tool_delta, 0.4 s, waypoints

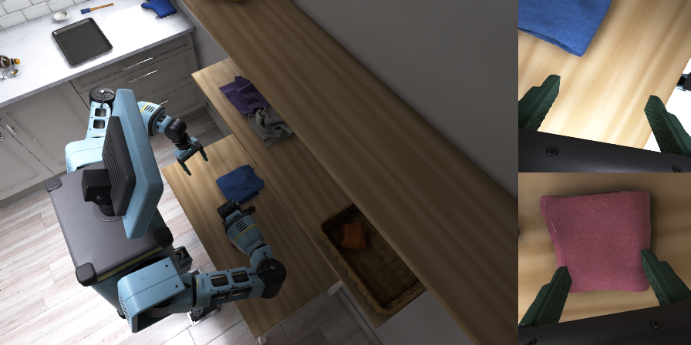R -111 1368 518, 8 99 7, 56 1 -83, 74. L -294 1282 779, 29 92 -27, -68 0 -73, 90. Base. Camera 2236, -1 87 50, 100 1 0

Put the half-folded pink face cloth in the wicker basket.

R509502535500503495500 L500500500 B500500500
